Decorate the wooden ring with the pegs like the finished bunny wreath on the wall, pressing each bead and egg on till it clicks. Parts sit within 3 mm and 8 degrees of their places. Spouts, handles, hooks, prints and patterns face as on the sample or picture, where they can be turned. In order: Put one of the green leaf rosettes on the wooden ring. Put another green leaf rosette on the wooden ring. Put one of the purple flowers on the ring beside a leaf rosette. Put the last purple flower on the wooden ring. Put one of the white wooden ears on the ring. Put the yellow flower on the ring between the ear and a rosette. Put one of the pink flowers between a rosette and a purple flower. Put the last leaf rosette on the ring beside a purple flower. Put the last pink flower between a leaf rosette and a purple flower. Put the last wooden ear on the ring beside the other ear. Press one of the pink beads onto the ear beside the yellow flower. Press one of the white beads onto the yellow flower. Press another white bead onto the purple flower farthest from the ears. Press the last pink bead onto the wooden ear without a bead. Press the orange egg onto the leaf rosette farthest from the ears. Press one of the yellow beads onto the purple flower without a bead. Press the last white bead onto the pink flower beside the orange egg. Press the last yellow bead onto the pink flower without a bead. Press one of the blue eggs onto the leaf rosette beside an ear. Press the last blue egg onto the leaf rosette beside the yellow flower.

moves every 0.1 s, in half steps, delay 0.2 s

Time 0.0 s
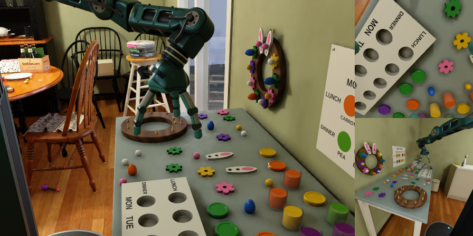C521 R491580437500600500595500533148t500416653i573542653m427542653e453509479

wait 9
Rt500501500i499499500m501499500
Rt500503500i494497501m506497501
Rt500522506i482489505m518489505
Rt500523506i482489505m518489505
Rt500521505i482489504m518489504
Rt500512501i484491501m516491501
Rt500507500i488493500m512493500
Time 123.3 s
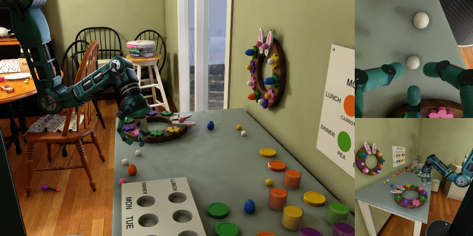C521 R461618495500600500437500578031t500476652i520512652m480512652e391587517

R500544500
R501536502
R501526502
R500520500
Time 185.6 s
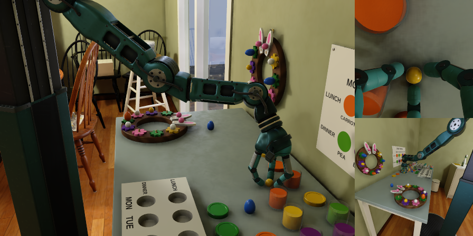C521 R559628447500600500437500578030t500477652i520512652m480511653e484558475

Rt500504500i496498500m505497500
Rt500504500i496498500m505497500
Rt500504500i496498500m505497499
Rt500504499i495497498m506496497
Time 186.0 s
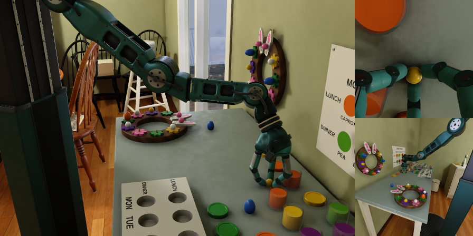C521 R559628447500600500437500578019t500482652i516509652m486508653e484558476

Rt500514493i482489489m519489488
Rt500524485i471483477m530483476
Rt500527483i468481474m533481473
hold
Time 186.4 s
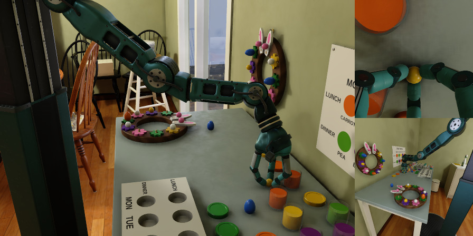C521 R559628447500600500437500578015t500484652i514508652m488507652e484558476

Rt500525485m532482474
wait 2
R498472501
R495442504
R482418516
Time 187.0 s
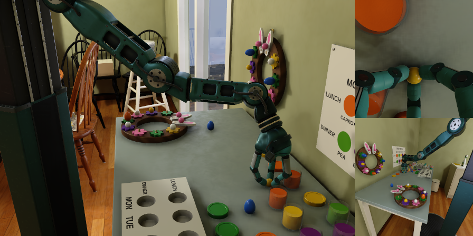C521 R558626447500600500437500578014t500484651i514508651m488507652e484558476

R461414531498500501500
R438430550
R421456565
R411480572501498502500
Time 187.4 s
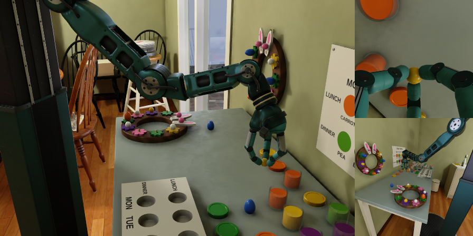C521 R549609454501600499437501578014t500484651i514508651m488507652e477566479

R410494573501496502500
R408502574501494502500
R408502574501494502500
R408502574500492503500
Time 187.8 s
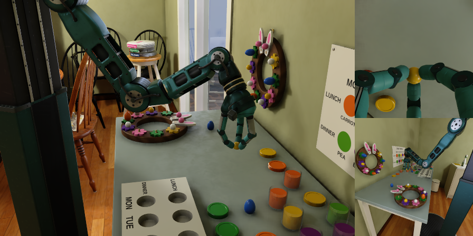C521 R533607468501600500435501576014t500484651i514508651m488507652e462578487

R410502573500490503500
R411504575501488502500
R411502575501488502500
R408502574501486502500
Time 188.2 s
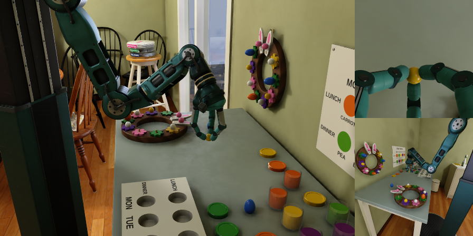C521 R514607483501600499430501572014t500484651i514508651m488507652e446584492

R408502574501482502500
R410502573501478502500
R410502573500476503500
R410502573500472503500
